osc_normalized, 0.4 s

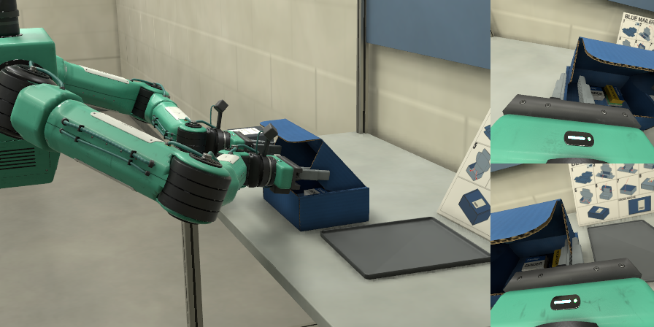R 688 -217 122, 98 0 -18, 0 -100 0, 2. L 657 13 131, 98 -2 -18, -2 -100 -1, 24. Base. Camera 45 -1727 602, 28 92 -27, 95 -30 -3

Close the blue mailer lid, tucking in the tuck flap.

[0.000, 0.000, 0.000, 0.000, 0.000, 0.000, 1.00, -0.118, 0.234, 0.119, 0.204, 0.181, -0.226, 0.56, 0.000, 0.000, 0.000]
